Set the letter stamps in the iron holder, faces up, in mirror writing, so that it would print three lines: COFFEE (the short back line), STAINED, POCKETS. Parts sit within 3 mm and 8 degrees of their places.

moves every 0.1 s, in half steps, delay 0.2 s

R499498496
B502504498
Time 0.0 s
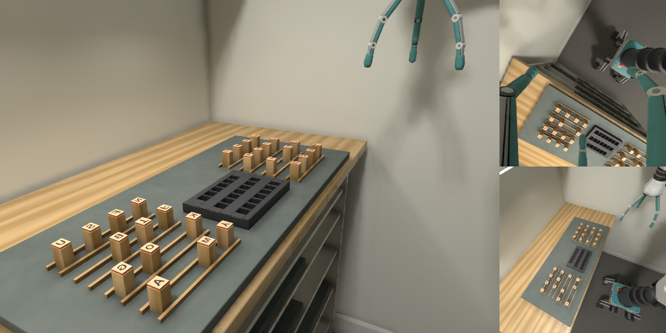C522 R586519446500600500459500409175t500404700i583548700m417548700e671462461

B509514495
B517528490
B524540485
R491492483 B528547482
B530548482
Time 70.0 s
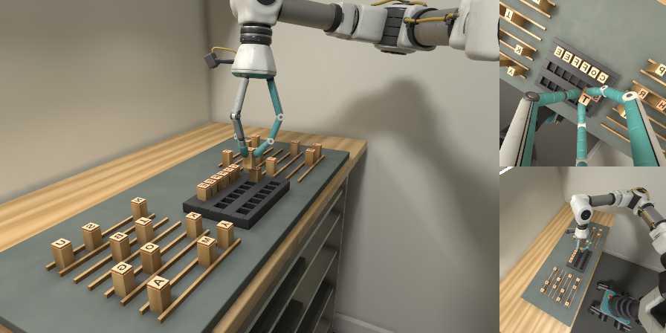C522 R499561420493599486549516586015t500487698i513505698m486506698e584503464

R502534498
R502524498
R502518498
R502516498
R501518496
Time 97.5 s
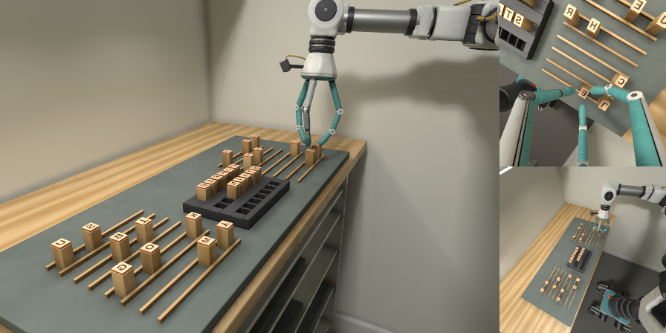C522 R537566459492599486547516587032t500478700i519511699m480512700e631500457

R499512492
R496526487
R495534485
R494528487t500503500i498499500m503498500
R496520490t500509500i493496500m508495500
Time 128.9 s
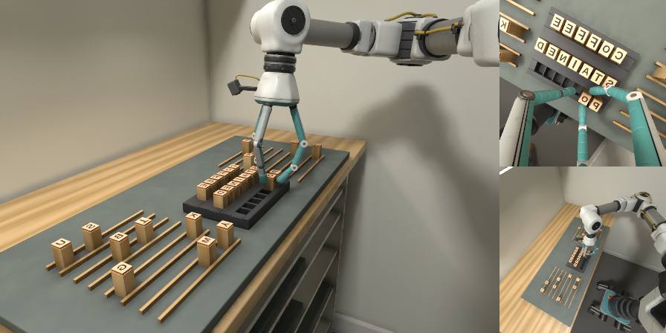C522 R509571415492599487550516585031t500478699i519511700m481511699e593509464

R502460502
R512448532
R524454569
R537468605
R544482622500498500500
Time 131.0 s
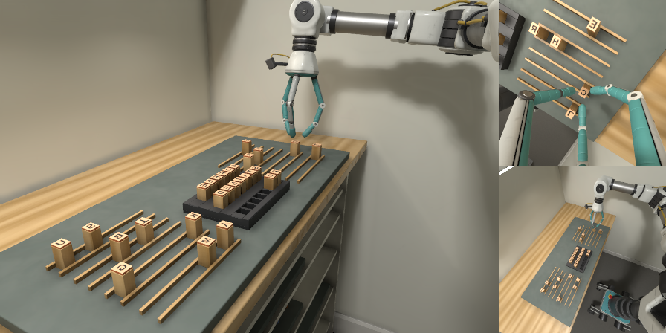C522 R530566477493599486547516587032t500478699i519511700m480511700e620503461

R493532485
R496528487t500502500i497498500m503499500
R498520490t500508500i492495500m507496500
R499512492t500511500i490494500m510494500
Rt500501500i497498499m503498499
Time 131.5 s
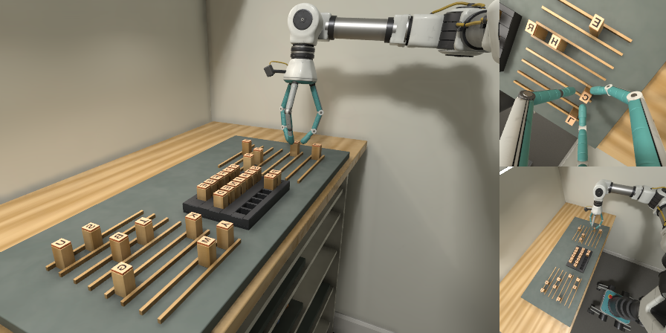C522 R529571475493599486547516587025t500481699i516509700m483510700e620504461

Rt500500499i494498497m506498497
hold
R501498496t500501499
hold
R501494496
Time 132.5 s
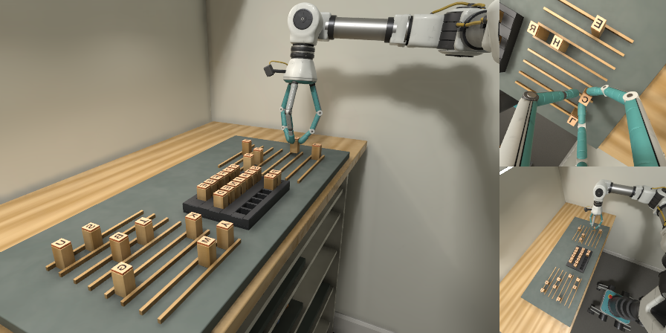C522 R528565474492599486547516587018t500486698i515506699m485507699e620503461

R469452402
R461476379
R457488371
R457494367500500500500
R457498367
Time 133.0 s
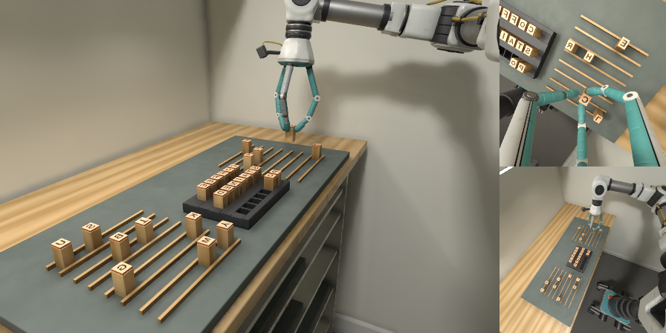C522 R521557453493599487547515587018t500486698i515506699m485507699e614502462

R457498367
R457498367
R459498367
R459498369
R463500381
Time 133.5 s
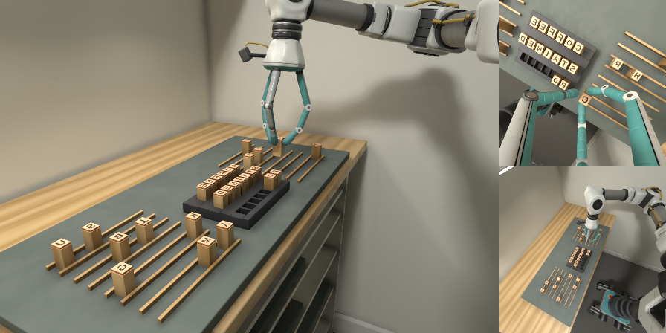C522 R512557428493599487547515587018t500486698i514506699m485507699e600503464

R468502400
R478504433
R490504463
R497502484
hold
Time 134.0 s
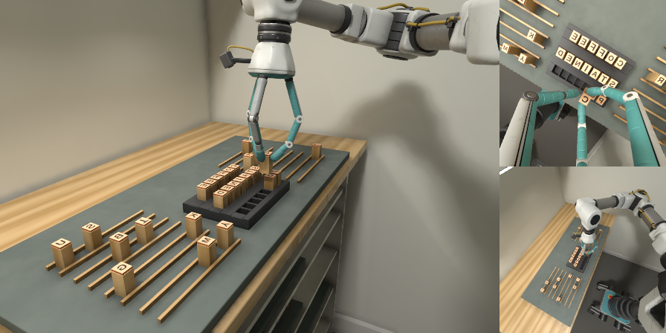C522 R506558410493599487547515587018t500486698i514506699m485507699e585505464

hold
hold
hold
R502512498498502500500e516500501
R504528497
R504540497498502500500
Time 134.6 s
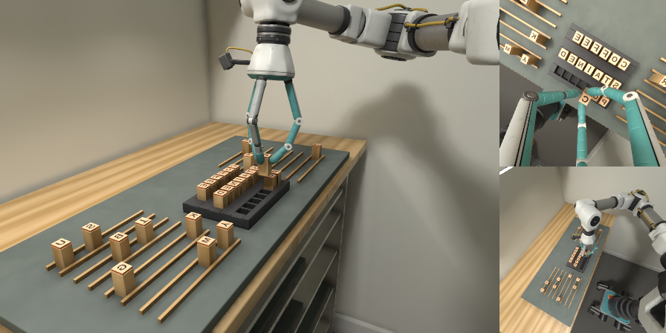C522 R506560409492599486547516587017t500486698i514506699m486506698e585505464

R502540498
R500534498
R502524498
R501518496
R501516496
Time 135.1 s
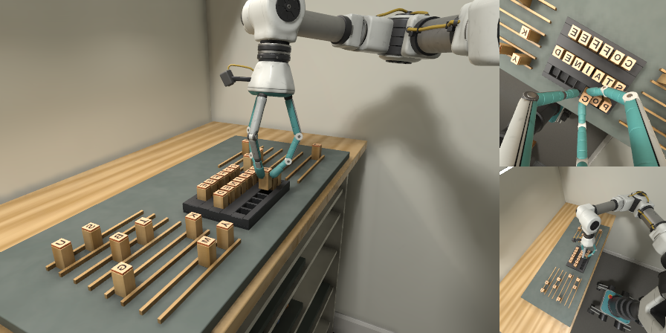C522 R506567409492599485548517586017t500486698i513506699m486506698e588508464

R501518496
R500518498
R500512498
hold
hold
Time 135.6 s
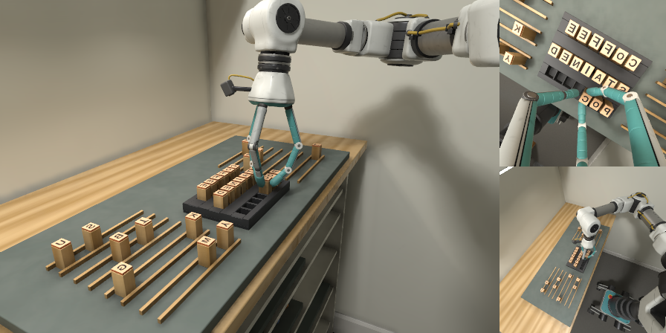C522 R506571409492599485548517586017t500486698i513506699m486506698e588509464

hold
hold
hold
Rt500498500i497500499m503500499
Rt500495501i502503500m499503500
Rt500493502i505505501m496504501
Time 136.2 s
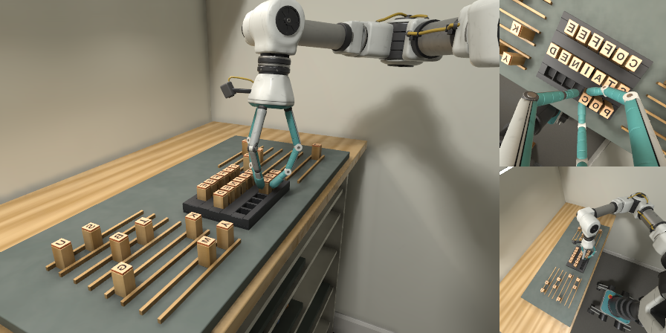C522 R506571409492599485548517586019t500484698i515506699m485507699e588509464

Rm496504501
Rm496503501
R502496498t500499500m498501500
R501478496
R499458492
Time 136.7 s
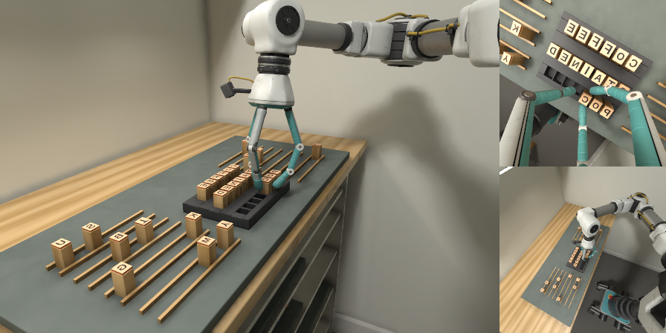C522 R506571409492599485548517586031t500478700i519511700m480511700e588509464

R474448468
R445454441
R420470414
R408484400e365496469
R405494395502500500500
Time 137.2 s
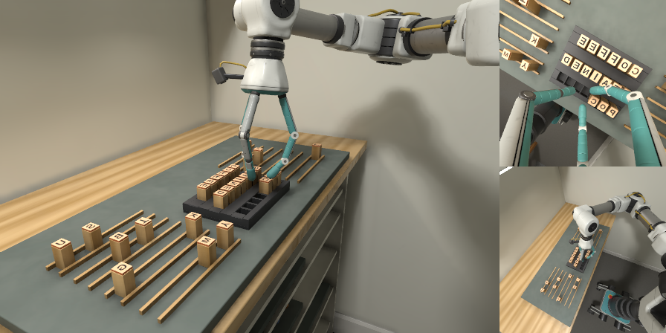C522 R499563402492599485548517586032t500478700i519511700m480511699e576508462

R403498395502498502500
R412506404
R427512417
R452514445
R474510470
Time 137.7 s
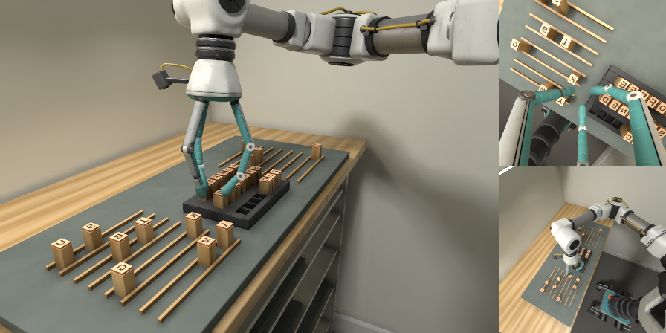C522 R479564380493599486547515587032t500478700i519511700m480511699e548508452

hold
hold
R502500498
hold
hold
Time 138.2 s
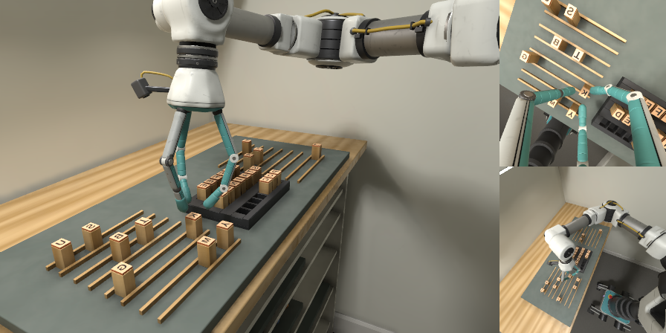C522 R476565378492599486547516587032t500478700i519511700m480511699e544509450

hold
R499514494
R496528490
R494536487
R494530487t500504500i497498500m502499500
R496520490t500509500i492496500m507496500
R499512494t500511500i490494500m510494500
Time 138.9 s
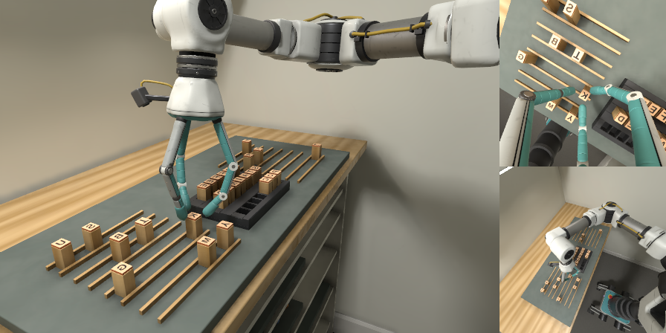C522 R476571377492599486547516587030t500479700i519511700m481511699e543511449

R501506496t500506500i495497500m509495500
Rt500501499i496499498m503499499
Rt500503498i491497496m507498497
hold
hold
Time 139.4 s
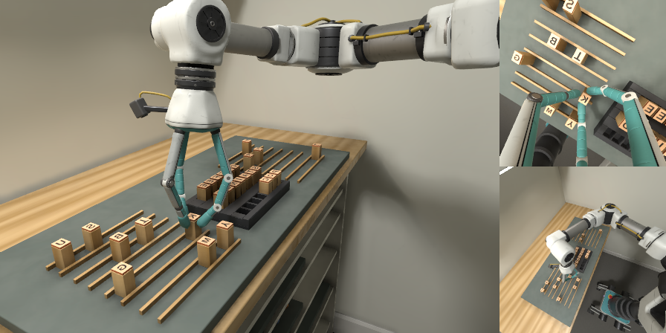C522 R475572376492599486547516587017t500488699i515506700m485507700e543512449

R499496496
R499480496
R502462498m508498497
R507438503
R514426510
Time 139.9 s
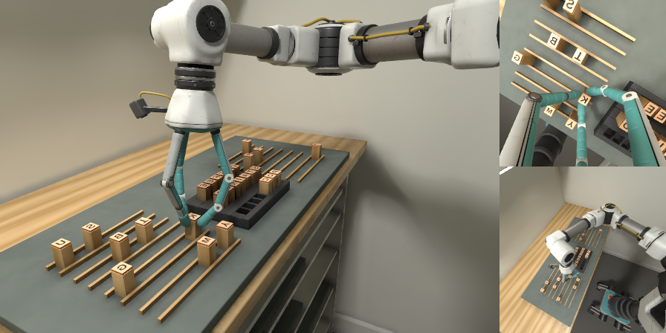C522 R475571376492599486547516587015t500490698i514505699m484506700e543511449

R536430532
R558446555
R578466574m507499498
R585484583
R588494584502500498500e620494548
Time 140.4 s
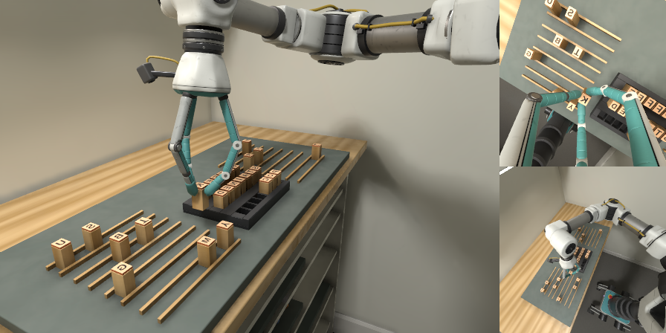C522 R482558383492599486547516587015t500490698i514505699m484506699e552506454

R587498582m508498498
R578500574
R566504562
R543506539
R521504519i491498497
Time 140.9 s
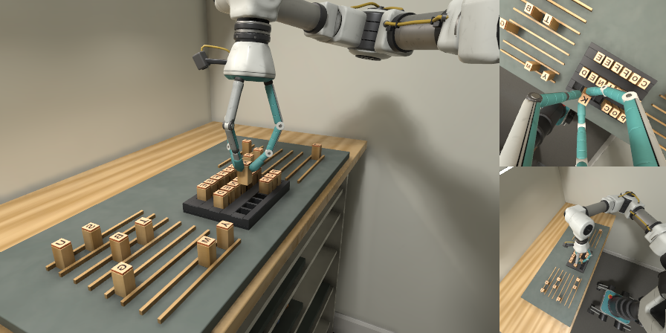C522 R499558400492599486547516587015t500490698i514505699m484506699e576505463

Rm508499498
hold
R502498498
hold
Ri491499498
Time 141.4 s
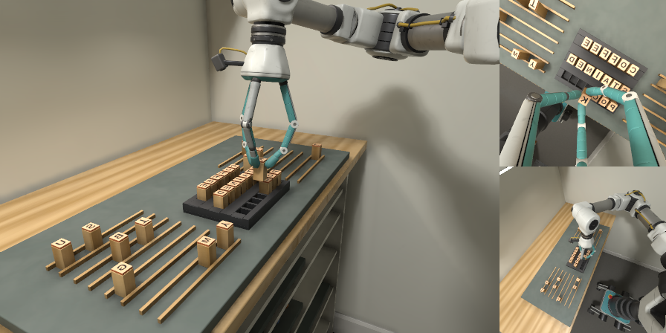C522 R504559405493599487547515587015t500490698i514505699m484506699e580505463

hold
R500506498500502500500
R500520498502506498500
R500532498502508498500i491498497
R500540498
R500536498
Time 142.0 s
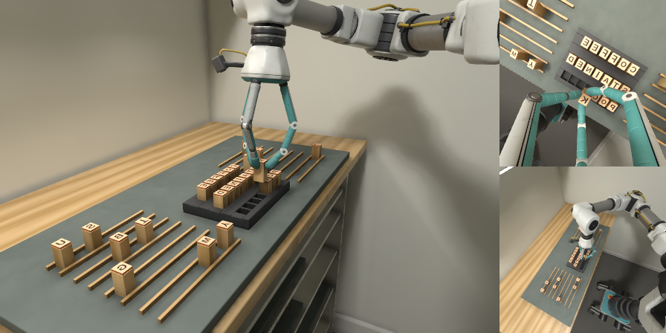C522 R503561405493599487549515586015t500491698i514506699m484507699e580506463

R502528498
R501520496
R501516496
R501516496
R500520498
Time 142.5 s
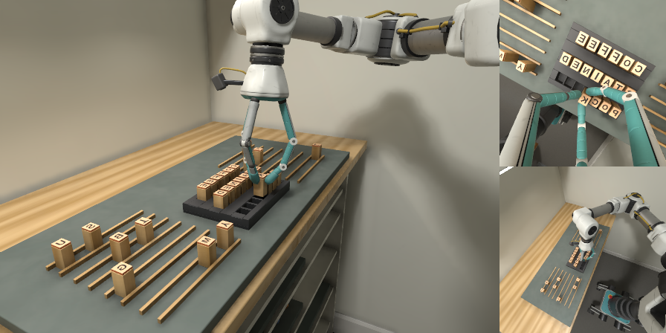C522 R503568405493599487550514585015t500491698i514506699m484507699e580509463

R500518498
hold
hold
hold
Ri493499498m506499498
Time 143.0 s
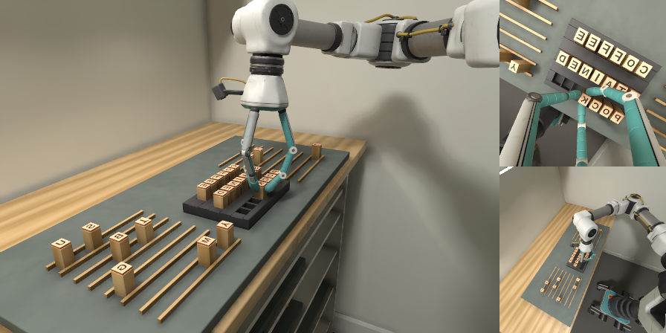C522 R503571405493599487550514585015t500490698i514506699m484507699e581510463

Rt500501500i498500500m502500500
Rt500499500i501500500m499500500
Rt500498500i501501500m499501500
Rt500497500i501501500m499501500
Rt500497500i502502500m498502500
Rt500493500i504503500m496503500
Rt500492501i504503500m497504500
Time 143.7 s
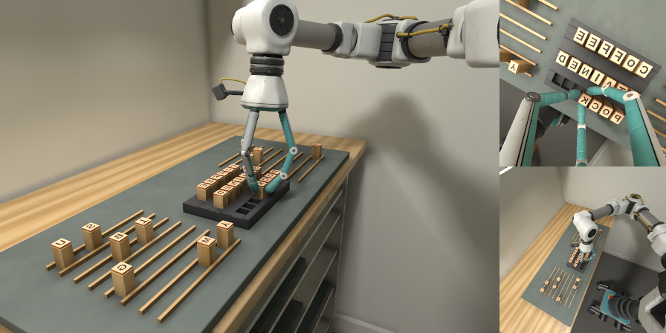C522 R503571405493599487550514585022t500487698i517507700m481508700e581510463

Rt500493501i502503500m499502500
Rm501501500
R501494496
R502476498m501500500
R501458504t500499500
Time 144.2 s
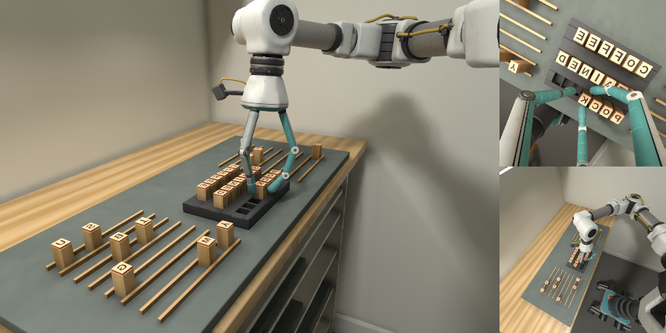C522 R503571405493599487550514585032t500478699i519511700m480511700e581510463

R496450535
R495456574
R493470609500498500500e550480506
R492482627
R493492633
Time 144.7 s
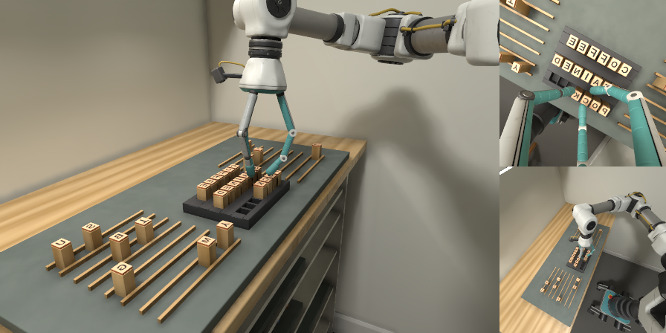C522 R502563418493599487550515585032t500477699i519511700m480511700e585507464

R491498636500498500500
R491498636
R489498636502498502500
R491496636502498502500
R491498636502498502500
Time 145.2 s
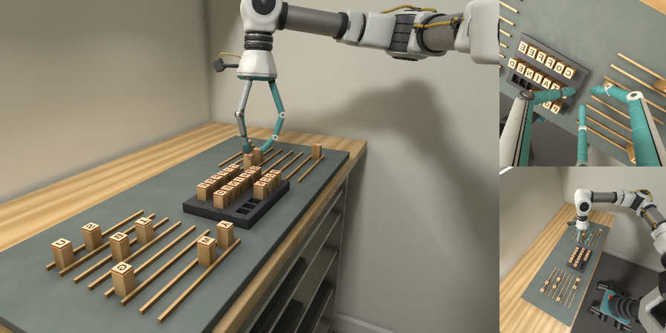C522 R500563444493599486549515586032t500477699i519511700m480511700e592506464

R491498634500498502500
R490500632
R492506617502498502500
R494514596
R496516560
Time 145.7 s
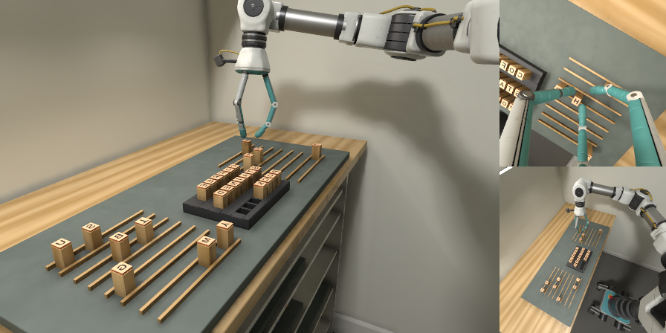C522 R498563473493599485548516586032t500477699i519511700m480511700e590505464

R499512529
hold
hold
hold
R497512492500500500500
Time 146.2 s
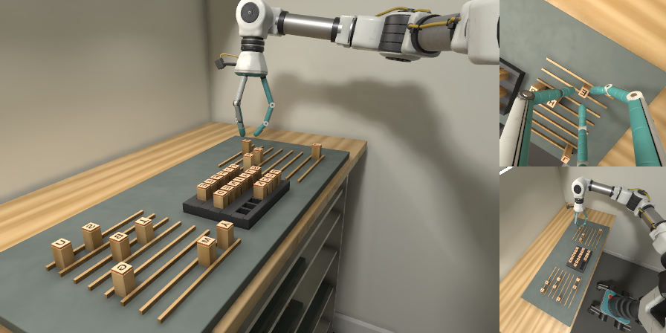C522 R498566481493599486547516587032t500477699i519511700m480511700e588506464

R496526487
R493532485
R496528487t500502500i497499500m503499500e500504500
R498518488t500508500i492496500m507496500e500502500
R499512492t500511500i490494500m510494500
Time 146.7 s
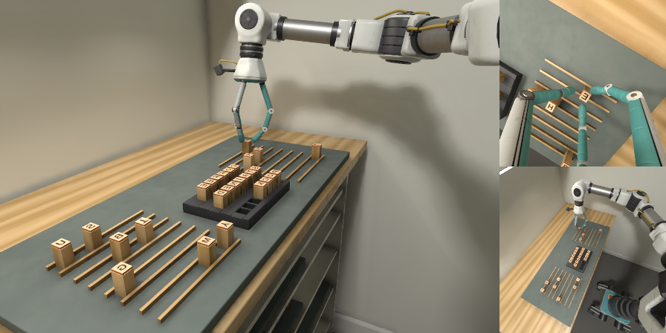C522 R497571479493599486547516587031t500478699i519511700m481511700e588507464

Rt500501500i498499499m502499499
Rt500500499i494498497m506498497
hold
Rt500501499
hold
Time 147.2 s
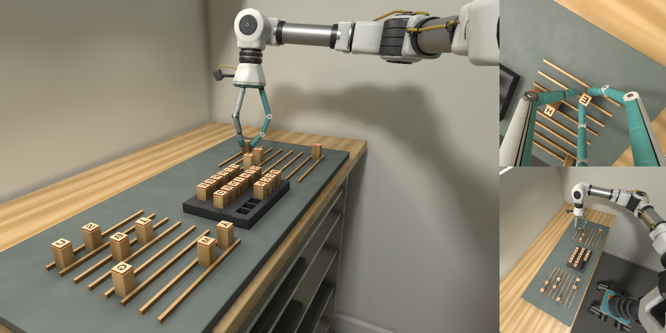C522 R496573478493599486547516587019t500485698i515507699m485507699e588507464

R501494496
R501478496
R501456496
R502430486
R503418469
R505430434
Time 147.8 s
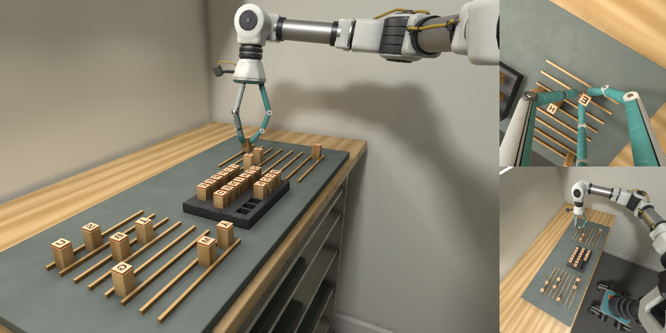C522 R496567478492599486547516587018t500485698i514507699m485507699e588506464

R505450402
R509474377
R507486367
R509494363
R509496363
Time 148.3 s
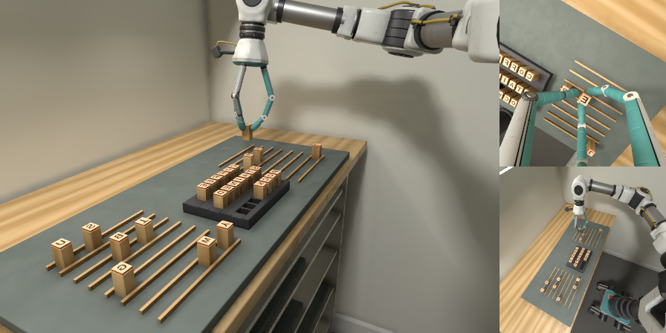C522 R497557459492599487547515587019t500485698i515506699m485506699e590504464

R509498363
R509498363e484500499
R509498363
R509498363
R511498362
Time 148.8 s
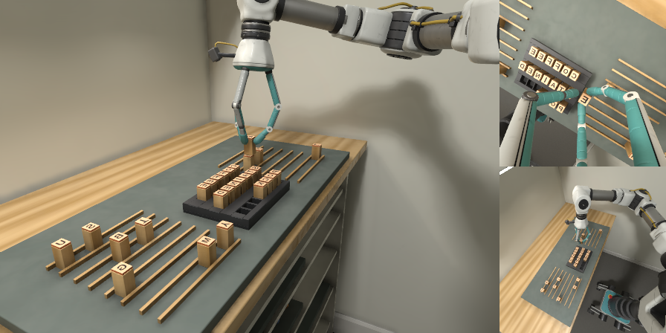C522 R499557431492599487547515587019t500485698i515506699m485506699e587504464

R509498366
R507502379
R507504397
R506506430
R503504461
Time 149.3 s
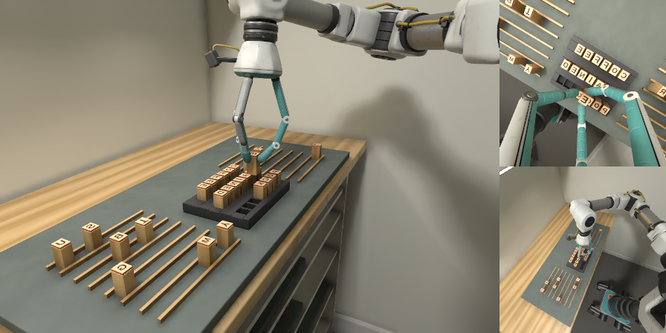C522 R500558404492599487547515587019t500485698i515506699m485506699e577505463

hold
hold
hold
hold
hold
R502512498498500502500
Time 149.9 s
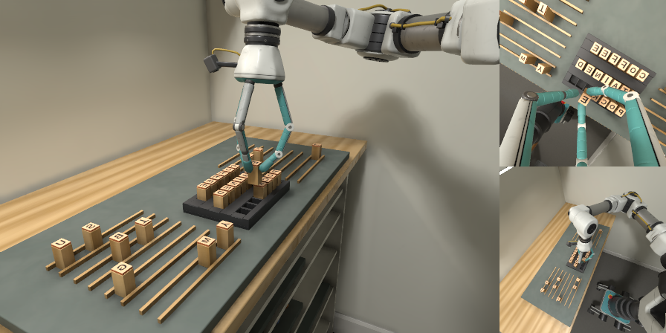C522 R501559400493599486547516587019t500485698i515506699m485506699e574506462

R504528497497500505500
R504540499
R504540499
R502532498
R499524496
R501518496
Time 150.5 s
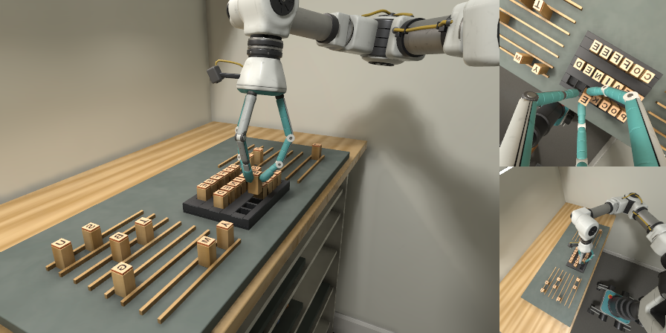C522 R501565400491598485547518587019t500485698i515506699m485506699e578509463

R502518498
R502518498e513502502
R502518498
R499512496
hold
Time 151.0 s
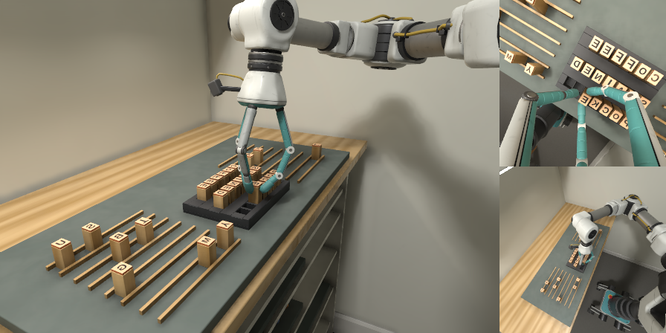C522 R501570400491598485547518587019t500485698i515506699m485506699e578510463

hold
R502498498
R502498498
hold
hold
hold
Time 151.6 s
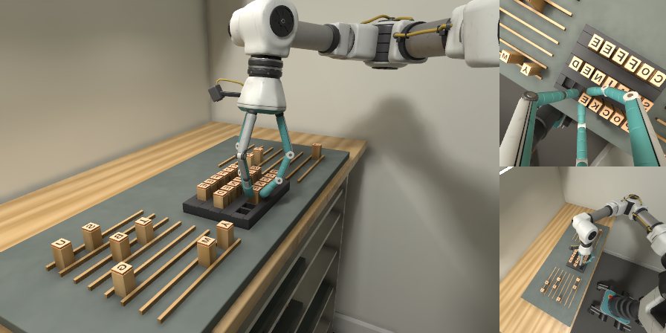C522 R501571400491598485547518587019t500485698i515506699m485506699e578511463

hold
Rt500499500i495500499m505500499
Rt500496501i499502500m501502500
Rt500494501i503504500m497504500
Rt500494501i504504500m496504500
Ri504504501m496504501
Ri502502501m498502501
R502486498
R501468496m500499500
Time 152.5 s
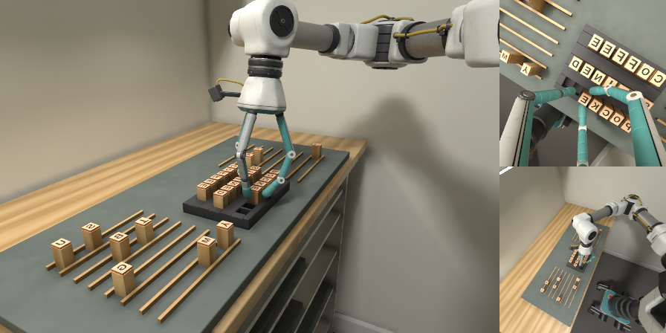C522 R501571400491598485547518587032t500478699i519511700m480511699e578511463

R492456491500508502500
R479454483500520502500
R467464475500542500500m501500500
R458476469500568498500
R453486463500594498500
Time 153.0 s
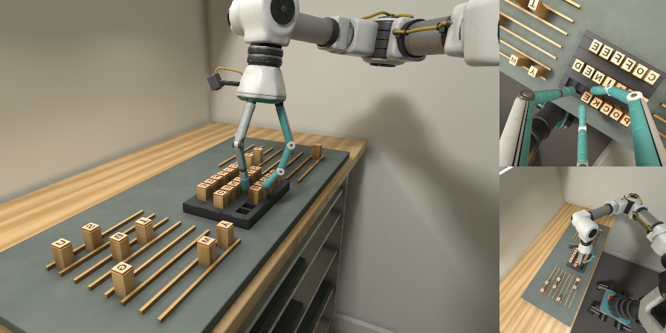C522 R499565398489598485552518583032t500478699i520512700m480511700e575508462

R449492462502612500500
R446494461502622500500e421486475
R446496461500626500500e413484466
R446498461500628500500
R446498461500628500500
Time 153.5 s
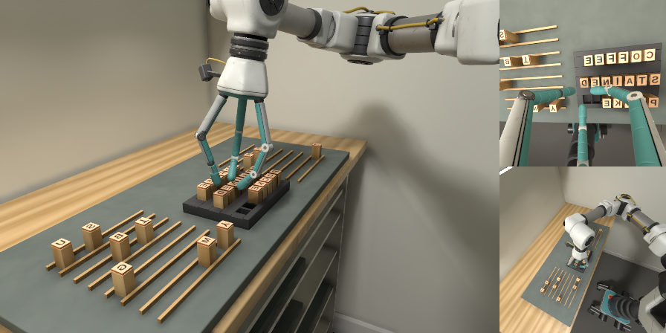C522 R487563392483599498597517519032t500478699i520512700m481511700e558506457

R446498461500628500500
R444498461500628500500e409490445
R444498461498628500500e415470442
R443498463500630502500e421464441
R443496463500630502500e427454440
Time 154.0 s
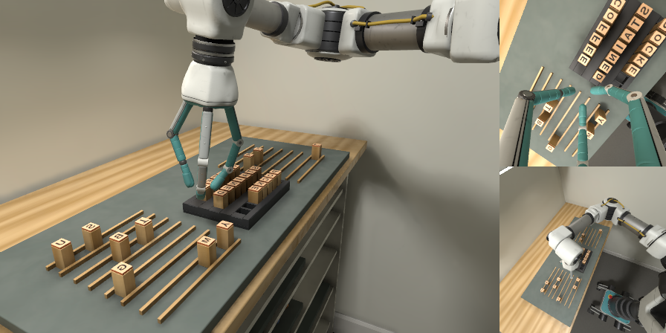C522 R477563386488599510579516441032t500478699i520512700m481511700e537503446

R443498463500628502500e433466439
R443498465498624502500e438462438
R443500465498620502500e445472439
R446504469498604502500
R450512468500582502500
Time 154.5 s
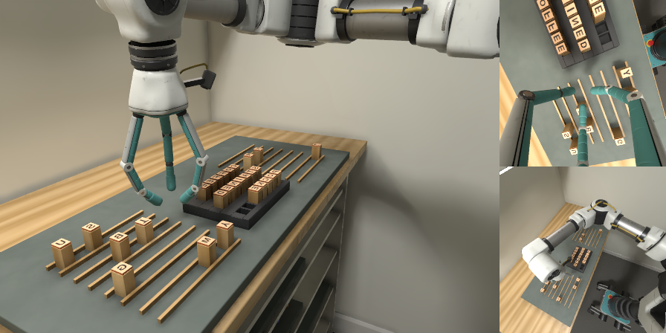C522 R465563379501599516499516401032t500478699i520512700m481511700e522495432

R461516476500554502500
R479514483
R490506492500512502500
R499502496
hold
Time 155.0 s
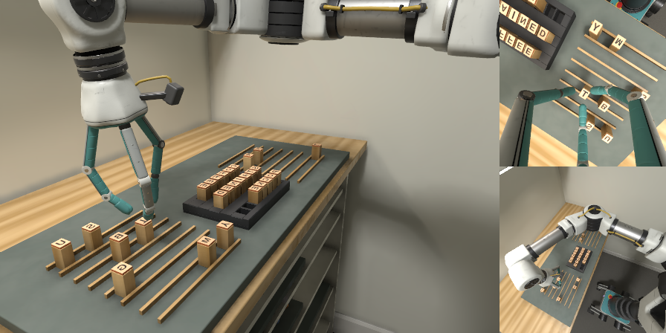C522 R457565374508599514454516413032t500478699i520512700m481511700e516495424

hold
hold
R504512501
R507526507
R508534509
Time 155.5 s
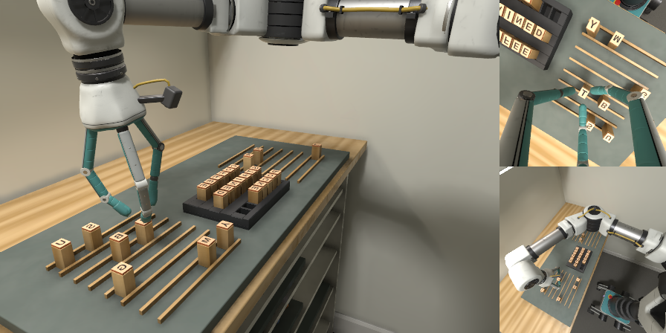C522 R457566374507599514453516413032t500478699i520512700m481511700e517496425

R506530509t500502501i497498500m503498500
R505520505t500508501i492495500m508496500
R502512502t500512500i490494500m510494500
R502504500t500504498i494496498m505497498
Rt500501498i493497497m507497497
